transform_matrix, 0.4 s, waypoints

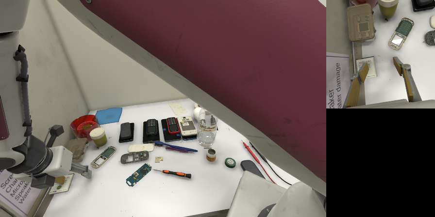R 583 148 26, 29 -24 -93, -65 -76 -1, 75. Camera 145 178 457, 55 -64 -54, -79 -61 -8
matrix: 0.701 -0.650 0.293 0.583 -0.605 -0.760 -0.237 0.148 0.376 -0.011 -0.926 0.026; gripper: 0.075

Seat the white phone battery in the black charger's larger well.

matrix: 0.704 -0.649 0.286 0.556 -0.603 -0.760 -0.242 0.124 0.375 -0.002 -0.927 0.026; gripper: 0.074
